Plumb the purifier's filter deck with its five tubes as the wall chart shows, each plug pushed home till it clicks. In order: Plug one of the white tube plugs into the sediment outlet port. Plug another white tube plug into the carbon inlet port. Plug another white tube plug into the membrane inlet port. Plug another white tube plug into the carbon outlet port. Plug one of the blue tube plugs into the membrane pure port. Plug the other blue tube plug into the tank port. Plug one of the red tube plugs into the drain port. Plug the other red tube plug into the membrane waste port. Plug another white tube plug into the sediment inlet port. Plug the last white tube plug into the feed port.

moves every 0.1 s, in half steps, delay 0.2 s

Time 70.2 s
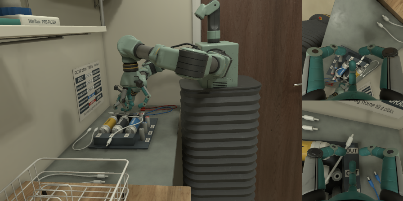C515 R444613626437570534554509583033t500476633i521512633m479512633e498560674 L481574495500600500439500421032t500524633i521488633m479488633e534526450

R492494507465538511500e504516500
R492494507465540511500
R492494507468540510500
R492494507468540510500
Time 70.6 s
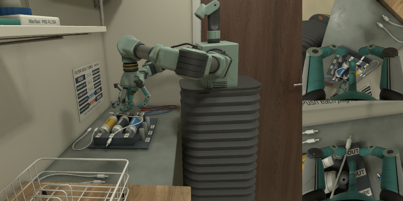C515 R443613627440573533571529565033t500476633i521512633m479512633e498562674 L481574495500600500439500421032t500524633i521488633m479488633e534526450

R493494505468540510500
R492494507468540510500
R492496507468540510500
R490494506469540511500
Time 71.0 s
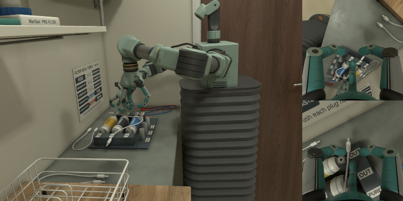C515 R441612627443575533580541545033t500476633i521512633m479512633e499563674 L481574495500600500439500421032t500524633i521488633m479488633e534526450

R492496507469542511500
R490496506469542511500
R492496507469542511500
R492496507469542511500
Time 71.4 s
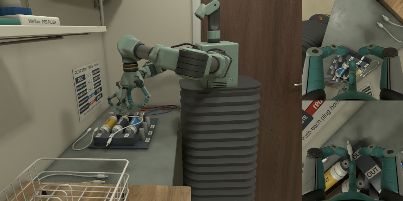C515 R440612628446577533584551519033t500476633i521512633m479512633e499564674 L481574495500600500439500421032t500524633i521488633m479488633e534526450

R493496505470542510500
R493498505472542511500
R493500505472542511500
R495500506472542511500
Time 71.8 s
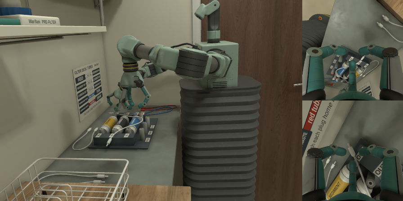C515 R438612629448579532582557491033t500476633i521512633m479512633e499564674 L481574495500600500439500421032t500524633i521488633m479488633e534526450

R495500506475538510500
R495502506478534507500
R495506504484526505500
R495510504488520505500
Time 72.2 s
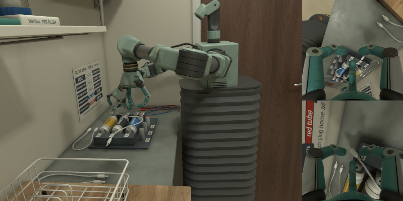C515 R437613629451581532574558465033t500476633i521512633m479512633e499565673 L481574495500600500439500421032t500524633i521488633m479488633e534526450

R498508504
hold
hold
hold
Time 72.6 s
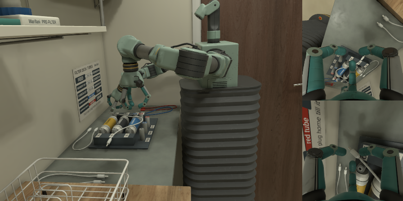C515 R436614630453582532568557454033t500476633i521512633m479512633e499566673 L481574495500600500439500421032t500524633i521488633m479488633e534526450

R494516499499500497500t500504500i497498500m503498500
R484532496t500504498i496498498m504498498
R483544494t500503500i497498500m503499500
R487542495498500499500t500503499i496498498m504498498
R495530497t500506497i491495495m509495495
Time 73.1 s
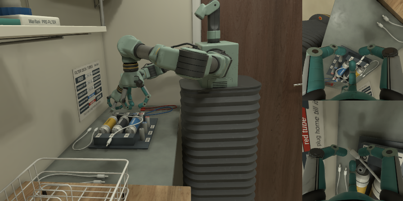C515 R435616630453583532568556454028t500478632i519511632m481511632e499567671 L481574495500600500439500421032t500524633i521488633m479488633e534526450

R500518500t500500499i498499499m502499499
Rt500498501i503501502m497501502
Ri504503503m496503503
Ri504503503
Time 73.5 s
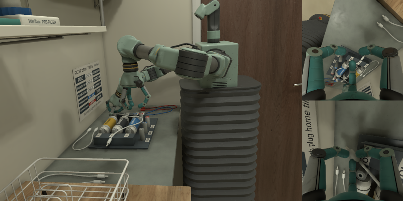C515 R433622629454583532569556453018t500482630i515508630m485508630e499571669 L481575495500600500439500421032t500524633i521488633m479488633e534526450

R504500502t500500501i502502502m499501501
Rt500503499i497499499m504498498
R504502502t500507497i492497496m509495495
Rt500509495i488494493m513493492
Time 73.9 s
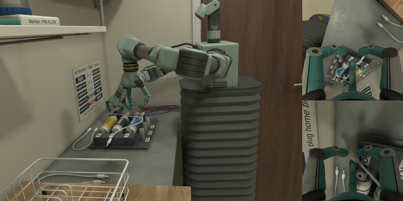C515 R433622629454583532569556453024t500480632i517509632m482510633e499571669 L481574495500600500439500421032t500524633i521488633m479488633e534526450

Rt500509495i487494492m513493491
Rt500506497i488495492
Rt500504499i487496491
Rt500502500
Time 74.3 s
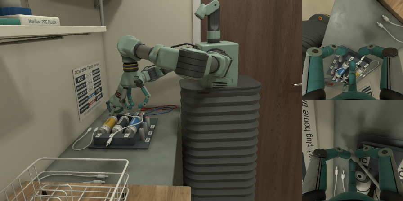C515 R433623629454583531569556453012t500487628i514505630m486507630e499571669 L481574495500600500439500421032t500524633i521488633m479488633e534526450

Rm513495491
hold
Ri486496490
Rt500501501m513496491
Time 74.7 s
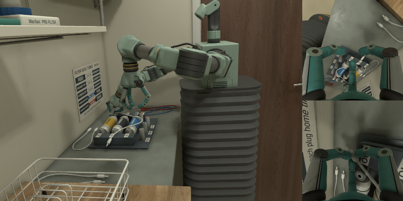C515 R433623629454583532569556453011t500489628i513505631m486506630e499571669 L481574495500600500439500421032t500524633i521488633m479488633e534526450

R503496504
R503492504i486497490
R501486503
R501478503t500498503i489499493m510499494
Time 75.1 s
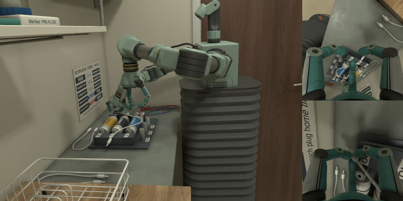C515 R433623629454583532569556453011t500489628i514505631m487506631e499571669 L481574495500600500439500421032t500524633i521488633m479488633e534526450

R502472501
R504468502
R504468502t500499501i489499493
R504476502
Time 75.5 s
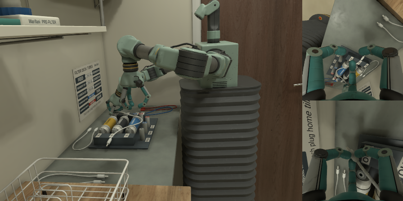C515 R433621629454583531569556453012t500487630i514506631m487507631e499570670 L481574495500600500439500421032t500524633i521488633m479488633e534526450

hold
hold
hold
hold
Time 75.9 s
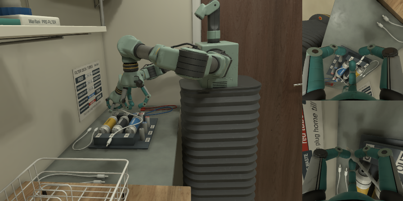C515 R433617629454583531569556453013t500486631i513506631m487507631e498567670 L481574495500600500439500421032t500524633i521488633m479488633e534526450

Rm510499494
hold
R504492502
R504474502496500500500
R504454500489504499500
R504442500478508495500
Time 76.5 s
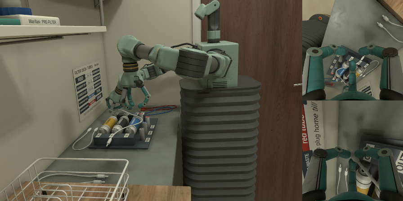C515 R433617629454583531569556453013t500486631i513506631m487507631e498567670 L481574495500600500439500421032t500524633i521488633m479488633e534526450

R505444498466514492500
R506452496458516490500i489499492
R508460493454518488500
R510466494454520488500
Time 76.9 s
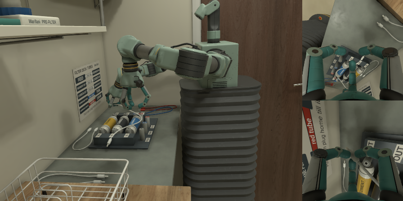C515 R433609628457587523568548444013t500486631i513506631m487507631e498563673 L481574495500600500439500421032t500524633i521488633m479488633e534526450

R510470494455520486500
R511474492456522484500
R509478491457522483500
R510482489456522480500i488499492
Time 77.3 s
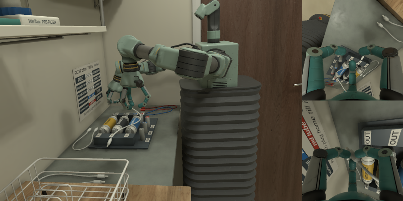C515 R435604626464593505563528428013t500486631i513506630m487507631e499561677 L481574495500600500439500421032t500524633i521488633m479488633e534526450

R509484491457522478500
R511488492458522476500
R511490492460522477500
R512492490461520476500
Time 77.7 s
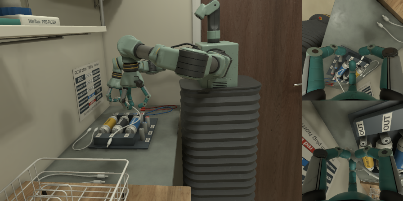C515 R436602624474596487555504417013t500486631i513506630m487507631e501560680 L481574495500600500439500421032t500524633i521488633m479488633e534526450

R512494490462520474500e504516500
R510496489463520472500e503518495
R509498491464522470500
R509500491464520468500
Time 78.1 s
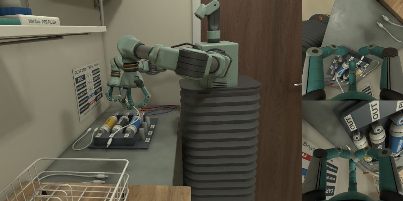C515 R438601622484594470545479413013t500486631i513507630m487508631e502561681 L481574495500600500439500421032t500524633i521488633m479488633e534526450

R509504491464520468500
R508508493465520467500
R508512493468518466500
R507518495470516467500
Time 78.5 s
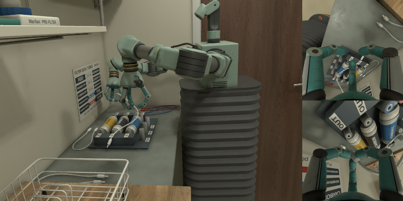C515 R439602619495588453529456415013t500486631i513507630m487508631e502564681 L481574495500600500439500421032t500524633i521488633m479488633e534526450

R506522496473514468500
R505530498481510477500
R504534500488508485500t500500501
R504528500
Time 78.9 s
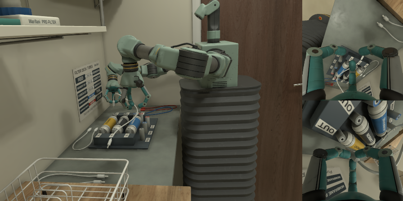C515 R440605618506579440513439421013t500486631i513507630m487508630e502567679 L481574495500600500439500421032t500524633i521488633m479488633e534526450

hold
hold
hold
Rt500500499
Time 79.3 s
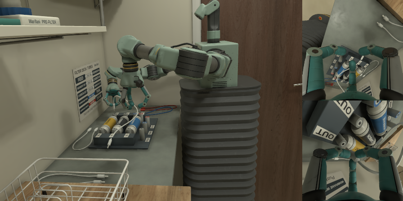C515 R440609618508577436508436424013t500486631i513507630m487508630e503570678 L481574495500600500439500421032t500524633i521488633m479488633e534526450

hold
hold
hold
hold
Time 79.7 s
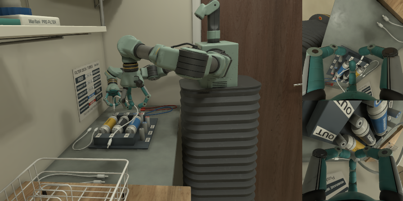C515 R440609618508577436508436424014t500485630i513506630m487508630e503570678 L481574495500600500439500421032t500524633i521488633m479488633e534526450

hold
hold
hold
Rt500501501
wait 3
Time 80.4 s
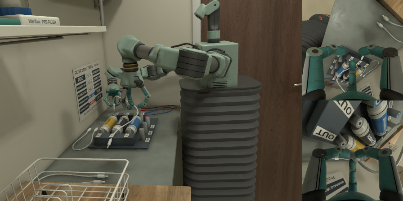C515 R440609618508577436508436424014t500485631i513506630m487508630e503570678 L481574495500600500439500421032t500524633i521488633m479488633e534526450

hold
hold
R504500502493504496500
R502504501488506492500
R499512502483510489500
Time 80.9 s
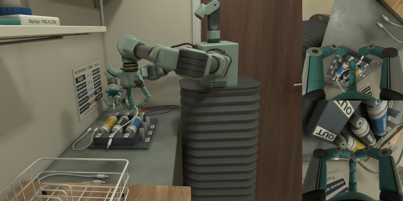C515 R440609618508577436508436424014t500486631i513507630m487508631e503570678 L481574495500600500439500421032t500524633i521488633m479488633e534526450

R499518502483510489500t500500499
R500518500487508491500
R502516501
R502514501t500501500
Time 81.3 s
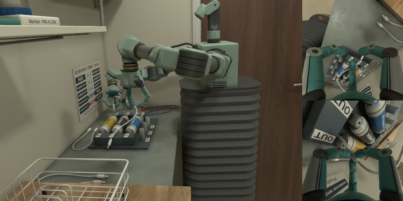C515 R440611617509572431502431428014t500485631i513507630m487508631e503572677 L481574495500600500439500421032t500524633i521488633m479488633e534526450

R504514502
R504514502
R504512502
R504508502i488499492
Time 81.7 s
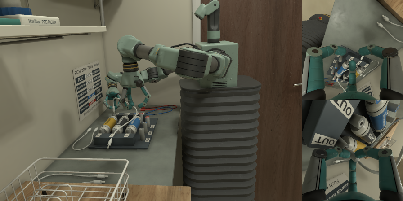C515 R439613617509569428499428430014t500485631i513506630m487508630e503574676 L481574495500600500439500421032t500524633i521488633m479488633e534526450

hold
Rt500501500i487498491m512497493
Rt500503499i486497490m513496492
Ri484496489m514495491
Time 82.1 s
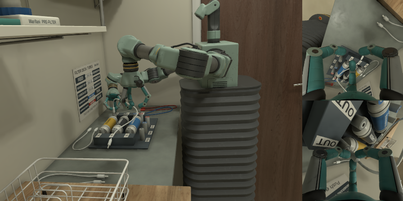C515 R439615617509569428499428431014t500486630i513507630m487509631e503574676 L481574495500600500439500421032t500524633i521488633m479488633e534526450

hold
R504504502
R504506502
R504510502m514495490
R504512500i484496488
R504512500t500503499
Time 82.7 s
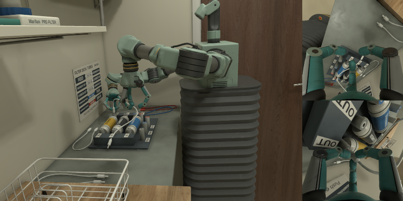C515 R439615617509569428499428431014t500486630i513507630m487509631e503574676 L481574495500600500439500421032t500524633i521488633m479488633e534526450

R504506500
R504500500t500502499i488496491m511496493
Rt500501500i496499498m504498498
Rt500499500i501500500m499500500
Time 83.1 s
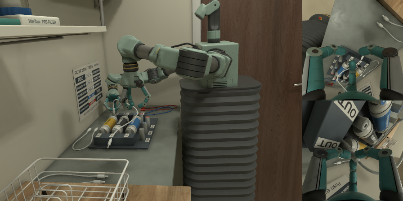C515 R439616617509569428499428431013t500487630i513508630m487509631e504575675 L481574495500600500439500421032t500524633i521488633m479488633e534526450

Rt500497500i502501500m498501500
Rt500496500i502502500m498502500
R504498502
R504496502502500501500i501501500m499501500
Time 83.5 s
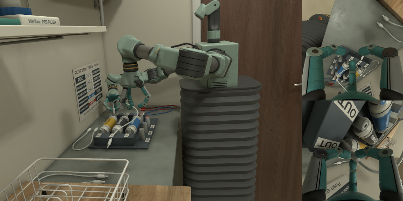C515 R439616617509569428499428430017t500485630i515508631m485509631e504575675 L481574495500600500439500421032t500524633i521488633m479488633e534526450

R504492500514500503500
R503486499529500506500t500499501m500499501
R504482497539500507500t500498502i501501501m499499501
R504480497546500508500t500498502
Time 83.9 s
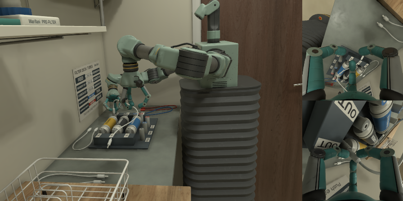C515 R440616617509570430499429429020t500483630i516509631m484511631e504575676 L481574495500600500439500421032t500524633i521488633m479488633e534526450

R504480497548500507500t500498502i502501502m499500501
R504480497548500507500
R504480497548500507500
R505482496545500505500t500499500m499500500
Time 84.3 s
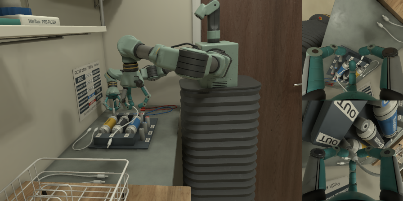C515 R440614617506586450501450413023t500481632i517510632m483510632e500567675 L481574495500600500439500421032t500524633i521488633m479488633e534526450

R504486497534500504500
Rm499500500
hold
Rt500504500i496498500m503498500
